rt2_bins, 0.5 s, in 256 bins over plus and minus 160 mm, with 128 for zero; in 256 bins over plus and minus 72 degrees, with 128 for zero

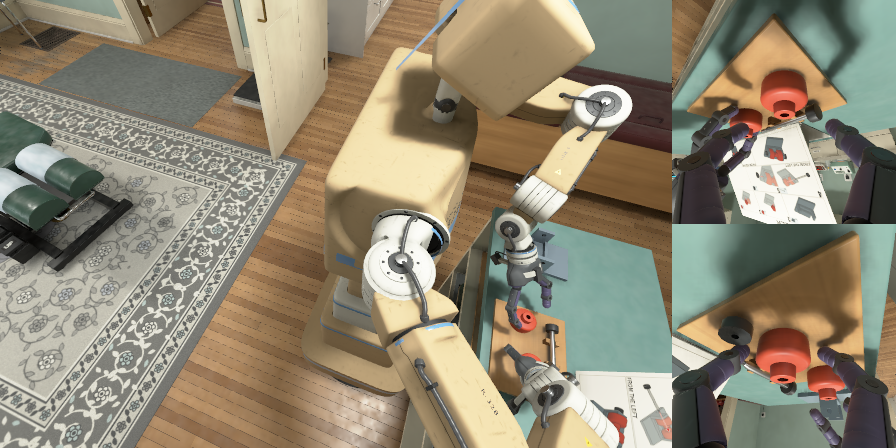R 383 -202 889, 26 46 -85, -87 50 0, 72, tips 0 -45 146, 0 44 147. L 363 -91 932, 51 -43 -74, 64 77 -1, 81, tips 0 52 146, 0 -45 146. Base. Camera 8 -492 1656, -19 54 -82, 93 35 2

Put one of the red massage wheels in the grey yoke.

0 128 128 128 128 128 128 109 128 128 128 128 128 128 129 129 116 129 128 128 109 128 124 128 128 130 128 128 128 128
